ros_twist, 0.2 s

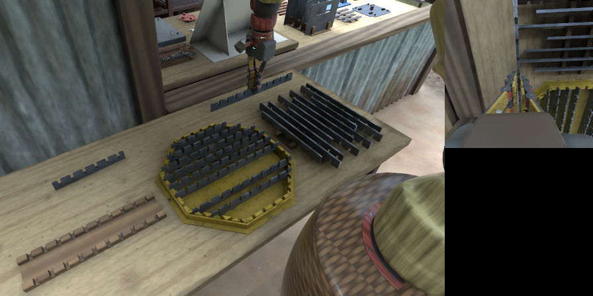R 712 -182 109, 1 -1 -100, -100 -9 0, 6. Base. Camera 13 376 662, 61 -38 -69, -50 -86 3

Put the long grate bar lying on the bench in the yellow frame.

twist: {linear: {x: -0.174, y: 0.151, z: 0.021}, angular: {x: -0.02, y: 0.00, z: 0.00}}
gripper: {position: 0.000}
cmd_vel: {linear: {x: 0.000, y: 0.000}, angular: {z: 0.00}}
